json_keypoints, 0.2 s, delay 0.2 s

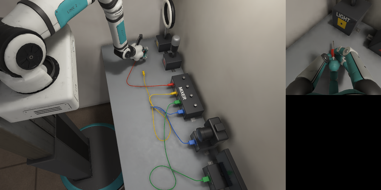R 495 431 35, 58 47 -67, -5 -80 -60, 17, tips 0 16 124, 15 -5 147, 8 9 145, 13 -17 91, -11 -5 145. Base. Camera 300 -390 936, 11 49 -87, 97 -23 0
{"arm": {"points": [426.3, 374.8, 115.8, 496.2, 446.0, 46.6, 494.4, 416.1, 24.1], "thumb": [0.0, 16.5, 124.5], "index": [15.4, -4.9, 147.0], "middle": [8.5, 8.7, 144.5], "ring": [13.4, -17.0, 90.6], "little": [-10.7, -5.5, 144.6]}, "base": [0.0, 0.0, 0.000]}

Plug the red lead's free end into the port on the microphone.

{"arm": {"points": [421.2, 360.2, 161.1, 503.6, 413.1, 89.6, 496.0, 386.9, 69.6], "thumb": [0.0, 19.1, 121.1], "index": [15.1, -4.6, 146.8], "middle": [-4.1, -1.6, 134.3], "ring": [12.8, -16.8, 93.1], "little": [2.8, 3.6, 134.3]}}
